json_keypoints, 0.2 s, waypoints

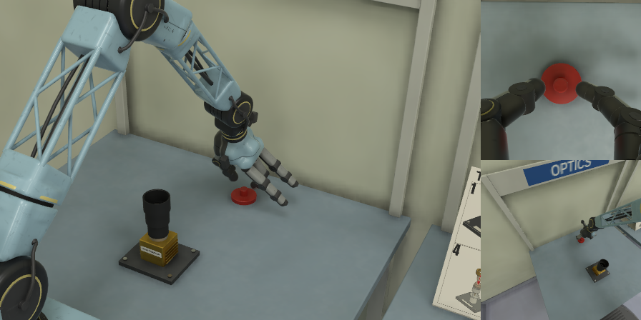R 847 -31 62, 37 4 -93, -2 -100 -5, 37, tips 0 -31 176, 30 123 158, 0 29 178, -30 125 157. Base. Camera -512 -731 1063, 75 39 -53, 47 -88 2
{"arm": {"points": [802.6, -35.0, 173.3, 847.4, -2.2, 63.2, 846.1, -59.0, 60.4], "thumb": [0.0, -31.4, 175.8], "index": [30.3, 123.3, 158.3], "middle": [0.0, 28.7, 177.6], "ring": [-30.3, 124.9, 156.8]}, "base": [0.0, 0.0, 0.000]}

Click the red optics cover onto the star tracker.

{"arm": {"points": [803.3, -33.6, 152.2, 848.2, -5.1, 42.0, 847.1, -53.4, 39.6], "thumb": [0.0, -26.5, 175.8], "index": [30.3, 124.5, 157.0], "middle": [0.0, 24.8, 177.6], "ring": [-30.3, 124.5, 157.3]}}
